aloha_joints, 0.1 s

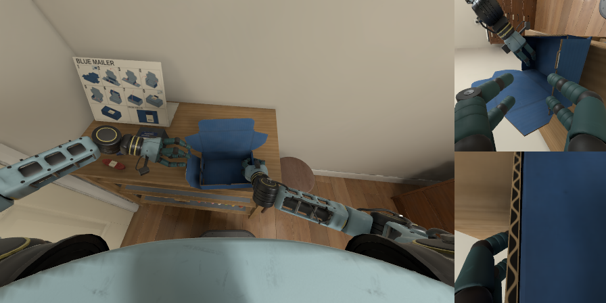R joints 15 40 -68 120 -20 -71 -13, 425 -105 833, 76 4 -64, -5 100 1, 6, tips 18 -12 129, 19 10 128, -19 10 129, -19 -12 129. L joints 29 76 -52 114 134 -49 -84, 388 149 968, 4 -88 -47, -3 47 -88, 44, tips 19 31 131, 19 -30 131, -19 -30 131, -19 31 131. Torso joints 740. Base. Head 0 58. Camera 119 1 1426, 53 0 -85, 0 -100 0
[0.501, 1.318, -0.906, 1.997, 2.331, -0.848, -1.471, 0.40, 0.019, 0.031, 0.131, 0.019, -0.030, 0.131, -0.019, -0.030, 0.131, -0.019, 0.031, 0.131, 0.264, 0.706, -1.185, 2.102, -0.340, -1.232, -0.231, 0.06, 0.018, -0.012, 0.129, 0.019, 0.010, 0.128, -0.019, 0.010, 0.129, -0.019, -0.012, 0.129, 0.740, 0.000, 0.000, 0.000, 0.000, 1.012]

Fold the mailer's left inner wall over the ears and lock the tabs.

[0.369, 1.378, -0.857, 1.801, 2.557, -0.998, -1.800, 0.39, 0.019, 0.030, 0.131, 0.019, -0.031, 0.131, -0.019, -0.030, 0.131, -0.019, 0.030, 0.131, 0.231, 0.690, -1.209, 2.048, -0.481, -1.201, -0.150, 0.00, 0.018, -0.008, 0.128, 0.019, 0.007, 0.127, -0.019, 0.004, 0.127, -0.019, -0.004, 0.126, 0.739, 0.000, 0.000, 0.000, 0.000, 1.012]
